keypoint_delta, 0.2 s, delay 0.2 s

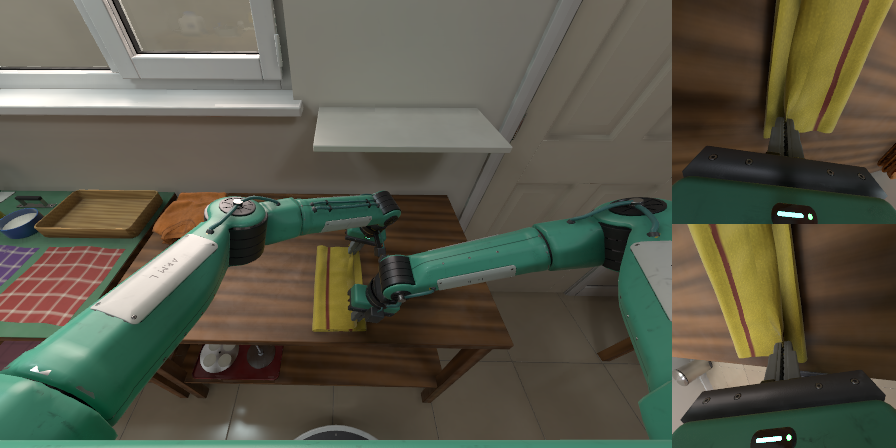R 53 647 308, -34 94 6, 94 34 1, 3. L 51 648 527, -33 94 10, -94 -33 -1, 2. Base. Head 0 45. Camera 679, 0 71 70, 100 0 0

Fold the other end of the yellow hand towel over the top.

R500500500488496500512504500 L500500500485495500514505500 B500500500
